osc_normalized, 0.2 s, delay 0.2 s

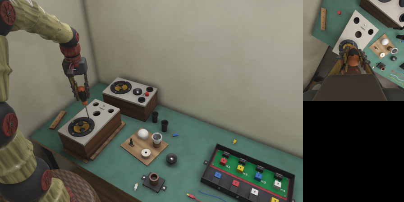R 438 263 297, -1 -3 -100, 68 -73 1, 31. Base. Camera -30 -477 954, 61 45 -65, 59 -81 0

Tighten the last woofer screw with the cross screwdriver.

[0.002, 0.000, -0.001, 0.000, 0.001, -0.681, 0.99, 0.000, 0.000, 0.000]
